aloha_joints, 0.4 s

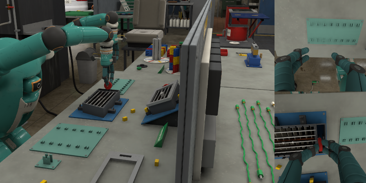R joints 142 28 -93 73 -60 80 162, 500 103 98, 0 6 -100, 1 100 6, 3, tips 0 -9 145, 12 10 147, -12 11 146. L joints 118 105 -71 107 -70 102 -59, 435 401 143, 0 0 -100, -3 -100 0, 60, tips 0 39 145, 12 -38 147, -12 -38 147. Torso joints 373. Base. Camera 972 -1312 554, -21 92 -32, 97 22 0
[2.054, 1.824, -1.235, 1.873, -1.222, 1.774, -1.033, 0.47, 0.000, 0.039, 0.145, 0.012, -0.038, 0.147, -0.012, -0.038, 0.147, 2.473, 0.484, -1.631, 1.277, -1.052, 1.400, 2.827, 0.02, 0.000, -0.009, 0.145, 0.012, 0.010, 0.147, -0.012, 0.011, 0.146, 0.373, 0.000, 0.000, 0.000]

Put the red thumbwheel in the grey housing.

[2.053, 1.824, -1.235, 1.872, -1.221, 1.773, -1.033, 0.48, 0.000, 0.039, 0.146, 0.012, -0.038, 0.147, -0.012, -0.038, 0.147, 2.467, 0.466, -1.631, 1.264, -1.059, 1.385, 2.829, 0.00, 0.000, 0.014, 0.132, 0.012, -0.012, 0.136, -0.012, -0.009, 0.136, 0.373, 0.000, 0.000, 0.000]
